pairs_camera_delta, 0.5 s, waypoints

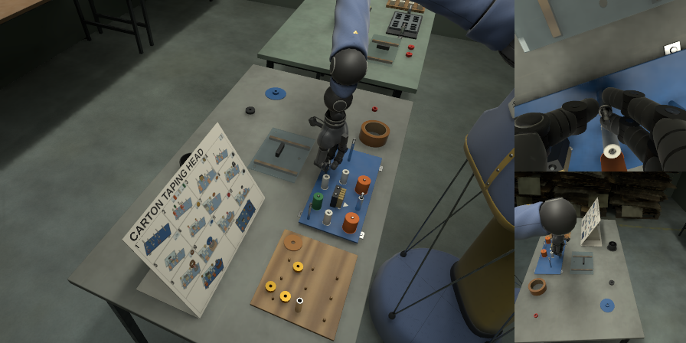R 231 -24 1170, 5 67 74, 71 -54 44, 1, tips 0 -12 177, 15 11 178, -15 11 178. Base. Camera 903, 0 -69 -73

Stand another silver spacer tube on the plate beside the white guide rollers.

position x=+0 y=-9 z=-12 rotation rx=+0.0 ry=+0.0 rz=+0.0 grip=+13 thumb thumb_x=+0 thumb_y=-8 thumb_z=+0 index index_x=+0 index_y=+8 index_z=+0 middle middle_x=+0 middle_y=+8 middle_z=+0 | base forward=+0 left=+0 turn_left=+0.0
